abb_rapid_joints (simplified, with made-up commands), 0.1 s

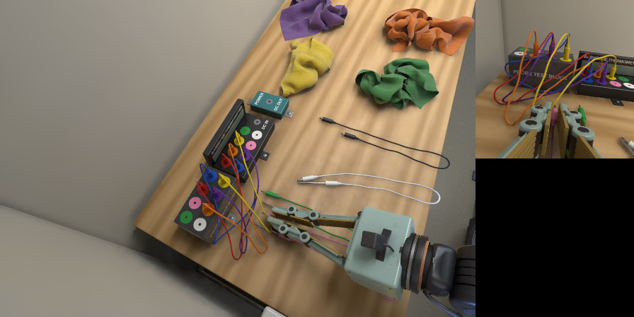R joints -36 63 112 -143 62 -2, 889 407 37, 91 1 -41, 1 -100 -1, 10. Torso joints 183. Base. Camera 825 552 615, 34 -36 -87, -87 -47 -14
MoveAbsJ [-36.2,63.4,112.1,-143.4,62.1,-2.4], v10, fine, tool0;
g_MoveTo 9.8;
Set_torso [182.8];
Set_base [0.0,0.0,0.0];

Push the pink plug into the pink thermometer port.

MoveAbsJ [-37.2,62.8,113.9,-142.3,63.1,-1.8], v150, fine, tool0;
g_MoveTo 0.0;
Set_base [-0.1,0.0,0.0];
